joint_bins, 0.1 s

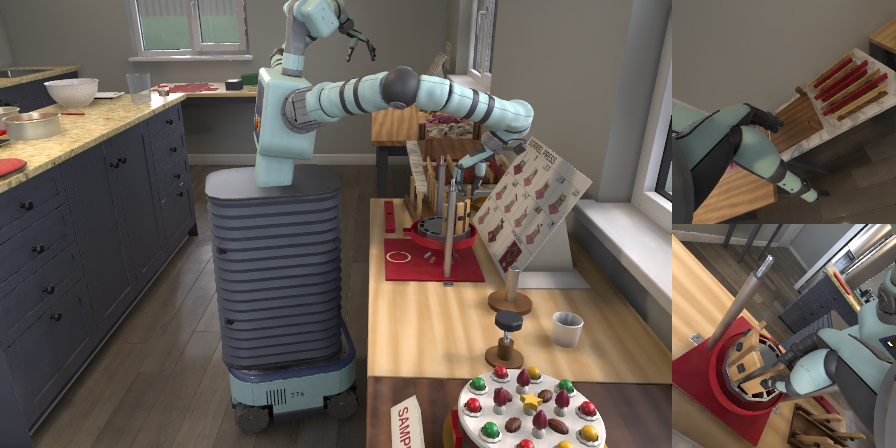R joints 105 83 -116 70 -105 136 -37, 427 -494 191, 0 -1 -100, -97 26 0, 5, tips 13 30 105, 17 48 105, 3 47 106. L joints -9 100 64 110 138 -116 66, 378 414 429, 0 0 -100, -100 0 0, 81, tips 13 10 103, 18 -89 104, 3 -90 105. Torso joints 203. Base. Camera -133 -1648 629, 18 91 -39, 98 -20 -2

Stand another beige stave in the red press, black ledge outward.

128 128 127 128 127 128 122 0 128 128 128 128 128 128 128 128 128 128 128 128 128 128 128 128 255 128 128 128 128 128 128 128 128 128 128 128 128 128
